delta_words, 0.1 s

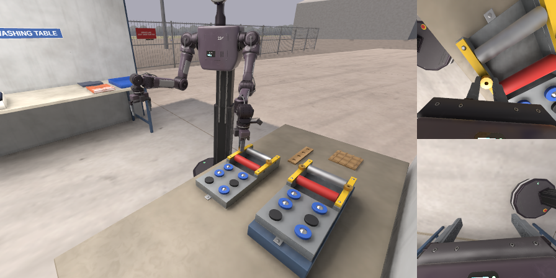R -448 452 1220, 0 100 0, 69 0 72, 110. L 175 539 890, 0 100 0, 9 0 -100, 25. Base. Camera 619, 0 48 88, 100 0 0

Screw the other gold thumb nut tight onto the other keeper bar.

R right 0 L left 1 cw 26 close 9
